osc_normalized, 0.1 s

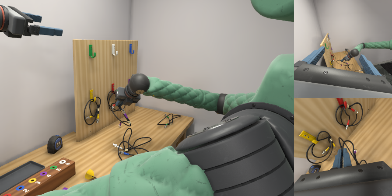R 818 -119 191, 76 -7 -64, -29 -93 -24, 5. L 709 245 538, 18 -98 -7, -94 -15 -31, 110. Base. Camera -21 514 522, 69 -67 -27, -69 -72 5

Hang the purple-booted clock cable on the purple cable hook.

[0.063, -0.133, 0.027, 0.062, -0.028, -0.037, 0.99, 0.000, 0.000, 0.000, 0.000, 0.000, 0.000, -1.00, 0.000, 0.000, 0.000]
